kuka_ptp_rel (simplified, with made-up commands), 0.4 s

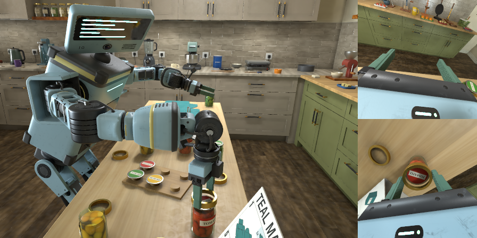R joints 118 50 -92 61 92 -90 -149, 608 -459 121, 0 0 -100, 35 94 0, 72. L joints 111 66 -87 130 14 -66 -97, 588 285 250, 96 2 -27, 2 -100 0, 110. Torso joints 409. Base. Camera 637 -1065 553, -16 93 -32, 99 17 1

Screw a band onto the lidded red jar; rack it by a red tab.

R: PTP_REL {A1 -1.05, A2 -0.06, A3 0.06, A4 -0.08, A5 -0.22, A6 0.98, A7 -0.02}
R: GRIP(57.6)
